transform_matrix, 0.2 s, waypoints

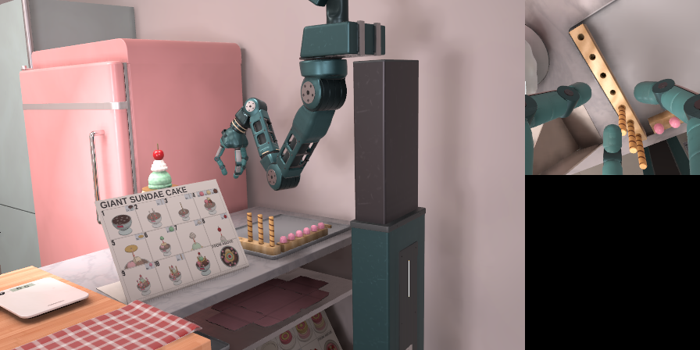R 521 -91 261, 12 -2 -99, -88 -47 -10, 44, tips 0 -30 152, 27 15 153, -26 15 152. Base. Camera -756 1314 563, 62 -76 -16, -78 -63 -4
matrix: 0.468 -0.876 0.117 0.521 -0.881 -0.473 -0.016 -0.091 0.069 -0.096 -0.993 0.261; gripper: 0.044; thumb: 0.000 -0.030 0.152; index: 0.027 0.015 0.153; middle: -0.026 0.015 0.152
base: 0.000 0.000 0.000

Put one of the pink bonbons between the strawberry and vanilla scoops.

matrix: 0.455 -0.887 0.083 0.490 -0.886 -0.460 -0.054 -0.125 0.086 -0.049 -0.995 0.230; thumb: 0.000 -0.031 0.152
